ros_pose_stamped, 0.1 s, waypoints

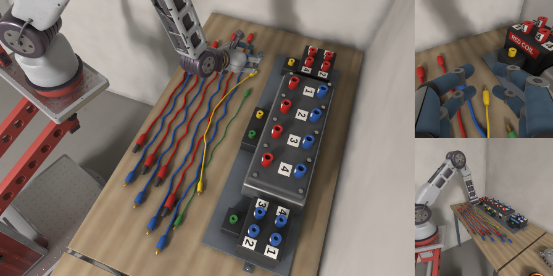R 731 -439 97, 87 -16 -46, -18 -98 1, 24, tips 18 -20 147, 18 20 147, -18 20 147, -18 -20 147. Base. Camera 30 -827 852, 41 34 -85, 64 -77 1
pose: {position: {x: 0.7313, y: -0.4395, z: 0.0972}, orientation: {x: 0.852, y: -0.073, z: 0.515, w: 0.049}}
gripper: {position: 0.0239}
thumb: {thumb_x: 0.0184, thumb_y: -0.0201, thumb_z: 0.1465}
index: {index_x: 0.0184, index_y: 0.0198, index_z: 0.1465}
middle: {middle_x: -0.0184, middle_y: 0.0198, middle_z: 0.1465}
ring: {ring_x: -0.0184, ring_y: -0.0198, ring_z: 0.1465}
base: {forward: 0.0000, left: 0.0000, turn_left: 0.000}

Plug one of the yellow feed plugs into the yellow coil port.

pose: {position: {x: 0.7295, y: -0.4396, z: 0.0712}, orientation: {x: 0.853, y: -0.073, z: 0.515, w: 0.049}}
gripper: {position: 0.0241}
thumb: {thumb_x: 0.0184, thumb_y: -0.0202, thumb_z: 0.1468}
index: {index_x: 0.0184, index_y: 0.0201, index_z: 0.1466}
middle: {middle_x: -0.0184, middle_y: 0.0201, middle_z: 0.1466}
ring: {ring_x: -0.0184, ring_y: -0.0201, ring_z: 0.1466}
base: {forward: -0.0004, left: -0.0001, turn_left: 0.000}
